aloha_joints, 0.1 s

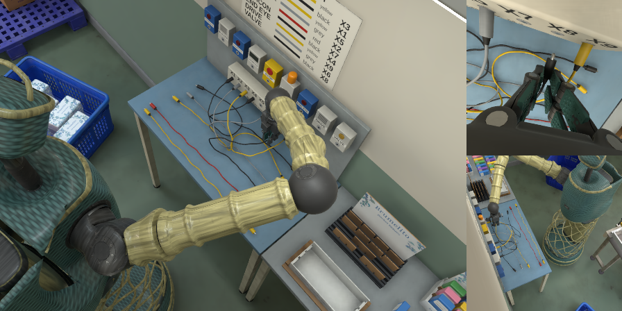R joints 125 43 38 103 -72 -59 59, 754 -301 979, 4 -2 -100, -25 -97 1, 13. Torso joints 688. Base. Camera -39 -597 2272, 43 24 -87, 58 -81 6
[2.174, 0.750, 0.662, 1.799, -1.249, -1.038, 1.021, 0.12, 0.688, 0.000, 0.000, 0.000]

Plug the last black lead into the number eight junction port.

[2.162, 0.735, 0.668, 1.765, -1.233, -1.040, 1.000, 0.00, 0.688, 0.000, 0.000, 0.000]
